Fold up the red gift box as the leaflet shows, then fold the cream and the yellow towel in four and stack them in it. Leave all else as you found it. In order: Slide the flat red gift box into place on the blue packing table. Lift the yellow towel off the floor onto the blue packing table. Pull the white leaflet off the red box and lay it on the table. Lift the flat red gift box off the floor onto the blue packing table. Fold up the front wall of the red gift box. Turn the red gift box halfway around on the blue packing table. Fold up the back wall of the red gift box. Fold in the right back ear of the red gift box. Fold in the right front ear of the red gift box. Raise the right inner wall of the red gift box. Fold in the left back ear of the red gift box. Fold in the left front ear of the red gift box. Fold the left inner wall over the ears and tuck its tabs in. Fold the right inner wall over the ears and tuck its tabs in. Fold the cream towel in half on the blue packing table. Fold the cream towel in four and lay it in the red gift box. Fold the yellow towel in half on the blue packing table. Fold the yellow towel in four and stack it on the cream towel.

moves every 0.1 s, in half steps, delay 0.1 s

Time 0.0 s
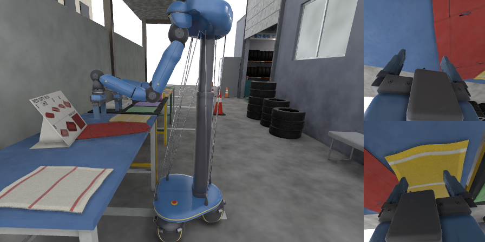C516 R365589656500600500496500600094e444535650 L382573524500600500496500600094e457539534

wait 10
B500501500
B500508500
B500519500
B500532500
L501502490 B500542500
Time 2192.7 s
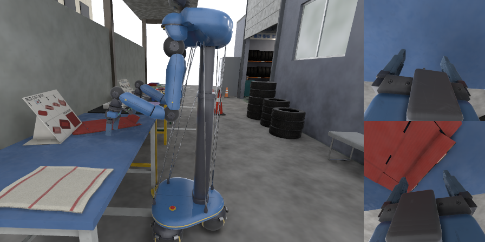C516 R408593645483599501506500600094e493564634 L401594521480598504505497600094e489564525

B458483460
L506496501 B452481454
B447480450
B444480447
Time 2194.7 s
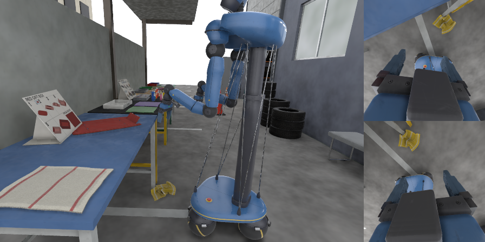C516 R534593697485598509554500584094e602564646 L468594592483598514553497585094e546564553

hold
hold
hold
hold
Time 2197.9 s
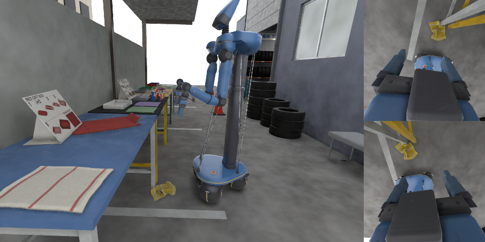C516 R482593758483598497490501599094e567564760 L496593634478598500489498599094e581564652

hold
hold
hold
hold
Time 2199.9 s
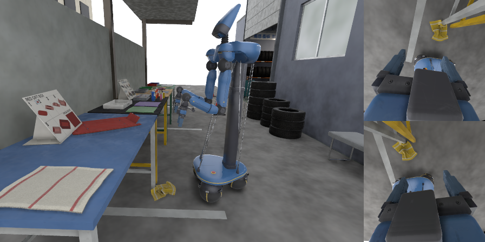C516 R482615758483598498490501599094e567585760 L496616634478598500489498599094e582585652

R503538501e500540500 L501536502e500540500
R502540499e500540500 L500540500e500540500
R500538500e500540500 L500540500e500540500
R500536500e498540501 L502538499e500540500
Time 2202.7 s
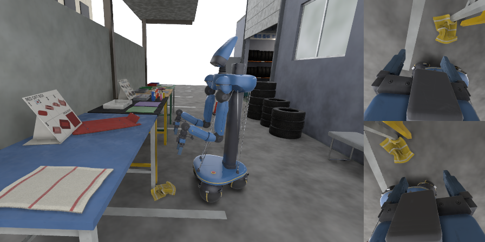C516 R482674758483598498490501599094e567646760 L496675634478598500489498599094e581646652

L500506500
hold
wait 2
R500504500 L500502500
R500508500e502506499 L500508500e500506500
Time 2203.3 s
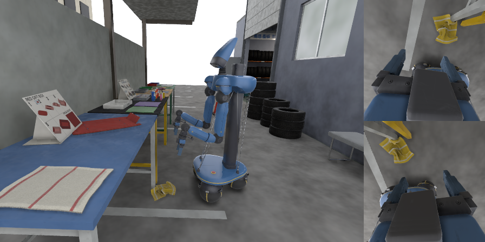C516 R482675758483598498490501599094e567647760 L496676634478598500489498599094e581647652

R500514500e500514500 L500514500e500514500
R500522500e500524500 L500522500e500524500
R500528500e500530500 L500528500e500530500
R500534500e500536500 L500536500e500536500
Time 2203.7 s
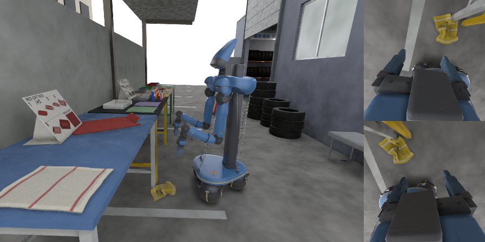C516 R482679758483598498490501599094e567652760 L496680634478598500489498599094e581652652

R500542500e503540501 L500542500e503540501
R500550500e504542500 L500548500e503542501
R500550500e504542500 L500548500e503542501
R500544500e503542501 L500546500e503542501
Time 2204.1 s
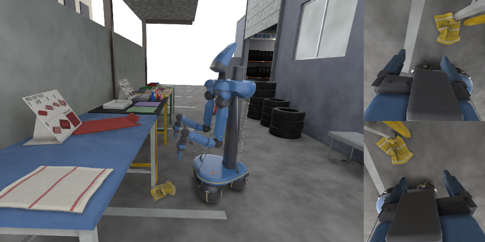C516 R482689758483598498490501599094e567661760 L496690634478598500489498599094e581661652

R502540499e500542500 L500542500e500542500
R502542499e500542500 L500542500e500542500
R500542500e500542500 L500542500e500542500
R500542500e500542500 L500542500e500542500
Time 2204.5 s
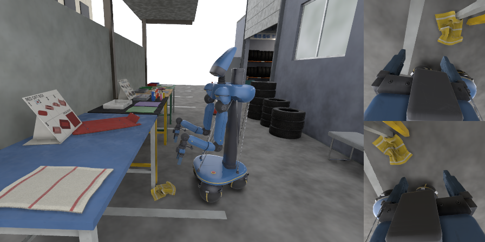C516 R483699758483598498490501599094e567670760 L496700634478598500489498599094e582670652

R500540500e500542500 L500538500e500542500
R501540502e500540500 L500538500e500540500
R500538500e500540500 L500538500e500540500
R500542500e500540500 L500542500e501540502
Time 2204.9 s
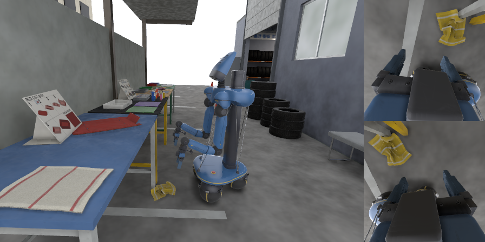C516 R482707758483598498490501599094e567677760 L496707634478598500489498599094e582677652

R500540500e500540500 L500540500e500540500
R500538500e500540500 L501538502e500540500
R500538500e500540500 L500538500e500540500
R500540500e500540500 L500540500e500540500
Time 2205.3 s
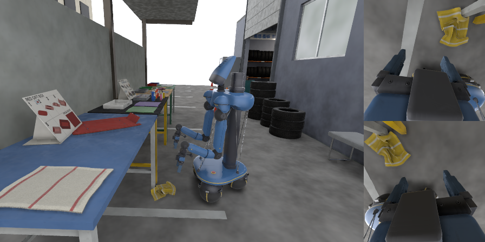C516 R482716758483598498490501599094e567686760 L496716634478598500489498599094e582686652

R500540500e500540500 L500540500e500540500
R500538500e500540500 L500538500e500540500
R500538500e500540500 L500540500e500540500
R500538500e500540500 L500538500e500540500
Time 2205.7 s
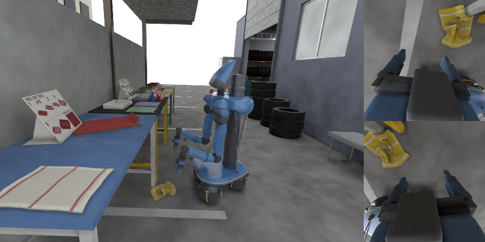C516 R482725758483598498490501599094e567697760 L496726634478598500489498599094e582697652

R500540500e500540500 L500540500e500540500
R500540500e500540500 L500540500e500540500
R500540500e500540500 L500540500e500540500
R500538500e500540500 L500538500e500540500
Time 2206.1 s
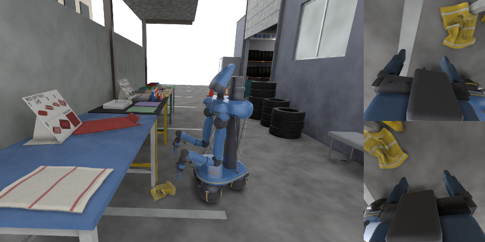C516 R482733758483598498490501599094e567704760 L496734634478598500489498599094e582704652

R500540500e500540500 L500538500e500540500
R500540500e500540500 L500540500e500540500
R500538500e500540500 L500538500e500540500
R500538500e500540500 L500540500e500540500
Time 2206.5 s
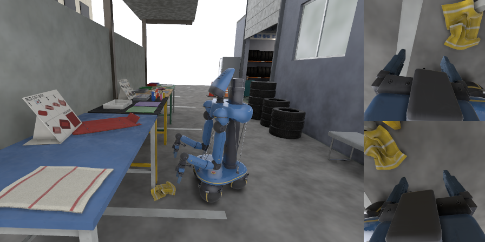C516 R482743758483598498490501599094e567715760 L496744634478598500489498599094e582715652

R500538500e500540500 L500538500e500540500
R500538500e500540500 L500536500e500540500
R500532500e497540499 L500532500e497540499
R500524500e496536500 L500526500e497536499
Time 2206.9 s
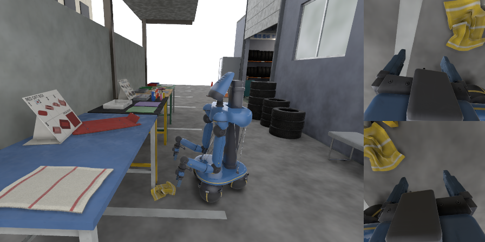C516 R482751758483598498490501599094e567721760 L496752634478598500489498599094e581721652

R500516500e497526499 L500518500e497526499
R500510500e500512500 L500508500e500512500
R500504500
hold
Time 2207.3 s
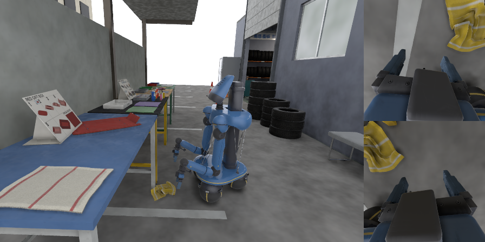C516 R482755758483598498490501599094e567727760 L496756634478598500489498599094e581727652

hold
hold
R500492500e500490500 L500492500e503490501
R500476500e500474500 L500476500e500474500
R500460500e500462500 L500462500e500462500
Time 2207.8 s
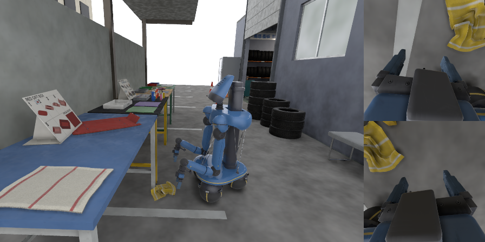C516 R482753758483598498490501599094e567724760 L496754634478598500489498599094e581724652

R500454500e500458500 L500456500e500458500
R500458500e500458500 L500458500e500458500
R500470500e503464501 L500468500e503464501
R500486500e503480501 L500486500e503480501
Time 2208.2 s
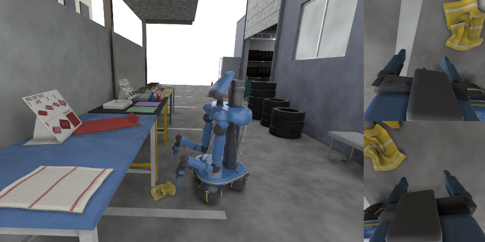C516 R482744758483598498490501599094e567715760 L496745634478598500489498599094e581716652

hold
R500500500
hold
L500498500
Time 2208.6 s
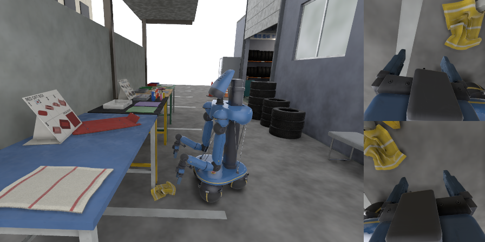C516 R482743758483598498490501599094e567715760 L496744634478598500489498599094e581715652

R500500500500500500460 L500498500500500500460
R501504497500496500460 L499502503500504500460
R498508494502490499460 L497508507499508498460
R495512489502484499500 L496514512499512498500
R493516485502480499460 L495516515499518498500
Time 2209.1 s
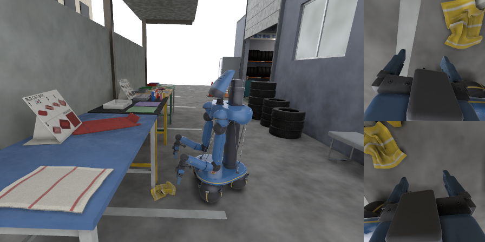C516 R482745756483599497483500598077e566715759 L495746635479598501495498600083e581715652

R494522483503474498468 L493520519498522497462
R492526479503470498500 L491524523497526495500
R491528478502468496500 L492528524497528495500
R493528478502466496500 L492528524498528497500
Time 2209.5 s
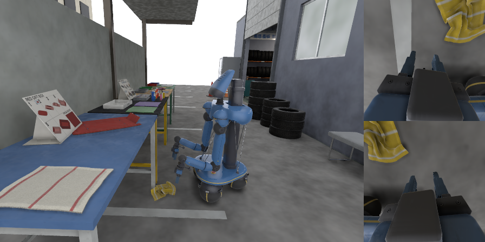C516 R480750752486599496462498592045e565715759 L493751640483598502514500599045e579715652

R492526477503466498500 L491526523496528498500
R491526478503466498500 L491526523496528498500
R491528478503466498500 L490526525498528497500
R491528478503468498500 L490526525498528497500
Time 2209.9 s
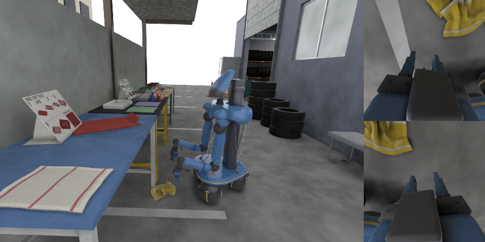C516 R478757747489599496439497579045e562714758 L491757645486599503535502594045e577715652

R492526479503468498500 L491526523497528495500
R492526479502466499500 L491526523497528495500
R492528477503466498500 L492526524498528497500
R492528477502468496500 L492526524498528497500
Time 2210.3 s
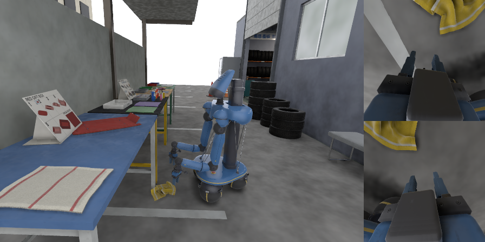C516 R476763742492600496421496561045e559714757 L489763651490599504555503584045e574714652

R491526478502468496500 L491526523498528497500
R492526479503468498500 L491526523498528497500
R492528479503466498500 L491526523498528497500
R492528479503466498500 L491526523497528495500
